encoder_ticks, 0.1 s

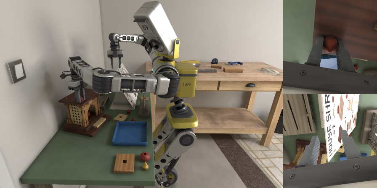R joints 143 62 -123 111 -63 96 127, 370 -294 308, 0 0 -100, -99 -12 0, 42. L joints 97 21 -89 74 -84 95 -147, 518 91 218, 0 0 -100, -35 -94 0, 26. Torso joints 366. Base. Camera 167 999 633, 1 -92 -39, -100 -1 0
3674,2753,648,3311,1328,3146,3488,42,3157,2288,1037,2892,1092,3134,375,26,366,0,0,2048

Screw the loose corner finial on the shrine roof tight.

3674,2753,648,3311,1328,3146,3488,42,3162,2284,1029,2890,1093,3135,655,41,366,0,0,2048
